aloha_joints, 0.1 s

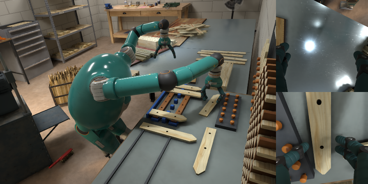R joints 127 32 -81 50 100 -93 -108, 641 -34 55, 0 0 -100, -90 43 0, 53, tips 0 -36 145, 12 35 147, -12 35 147. L joints 133 122 -79 125 -65 104 -141, 336 407 145, 0 0 -100, -100 -8 0, 126, tips 0 75 145, 12 -74 147, -12 -74 147. Torso joints 351. Base. Camera 498 -1038 691, -23 83 -50, 97 21 -9
[2.319, 2.129, -1.379, 2.182, -1.131, 1.822, -2.457, 1.00, 0.000, 0.075, 0.145, 0.012, -0.074, 0.147, -0.012, -0.074, 0.147, 2.216, 0.558, -1.412, 0.873, 1.750, -1.627, -1.893, 0.42, 0.000, -0.036, 0.145, 0.012, 0.035, 0.147, -0.012, 0.035, 0.147, 0.351, 0.000, 0.000, 0.000]

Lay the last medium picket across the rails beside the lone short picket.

[2.319, 2.129, -1.380, 2.181, -1.131, 1.822, -2.457, 1.00, 0.000, 0.075, 0.145, 0.012, -0.074, 0.147, -0.012, -0.074, 0.147, 2.190, 0.543, -1.414, 0.859, 1.737, -1.617, -1.909, 0.42, 0.000, -0.036, 0.145, 0.012, 0.035, 0.147, -0.012, 0.035, 0.147, 0.351, 0.000, 0.000, 0.000]
